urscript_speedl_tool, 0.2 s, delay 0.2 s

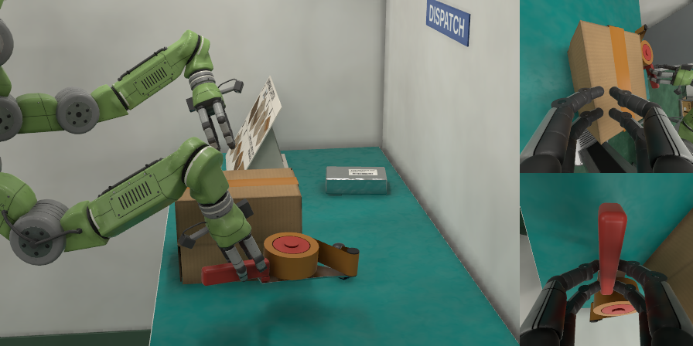R -39 642 1327, 32 91 26, -40 -12 91, 15, tips 18 -13 146, 18 18 146, -18 16 146, -18 -15 146. L -98 511 1699, 29 78 -55, -12 -54 -83, 7, tips 18 11 147, 18 -11 147, -18 -12 146, -18 12 146. Base. Camera 765, -1 32 95, 100 2 0

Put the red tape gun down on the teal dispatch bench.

speedl(in_tool([0.011, -0.052, 0.022, -0.02, 0.01, -0.22]), a=5) # right
rq_move(255) # right
set_thumb([0.000, 0.000, 0.000]) # right
set_index([0.000, 0.000, 0.000]) # right
set_middle([0.000, 0.000, 0.000]) # right
set_ring([0.000, 0.000, 0.000]) # right
speedl(in_tool([0.000, 0.000, 0.000, 0.00, 0.00, 0.00]), a=5) # left
rq_move(243) # left
set_thumb([0.000, 0.000, 0.000]) # left
set_index([0.000, 0.000, 0.000]) # left
set_middle([0.000, 0.000, 0.000]) # left
set_ring([0.000, 0.000, 0.000]) # left
set_base([0.000, 0.000, 0.00])
